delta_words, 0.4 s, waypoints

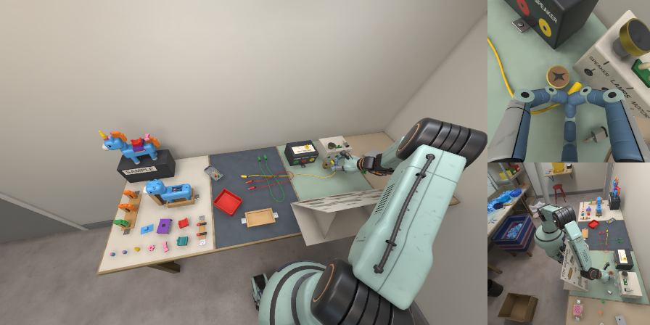R 501 714 551, -32 76 57, 88 2 47, 2, tips 0 -9 133, 6 4 129, -7 7 134. Base. Camera 748, 0 78 62, 100 0 0

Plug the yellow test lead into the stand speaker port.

R down 1 away 1 tipaway 0 close 2t500506496i498499498m508492493 B500500500
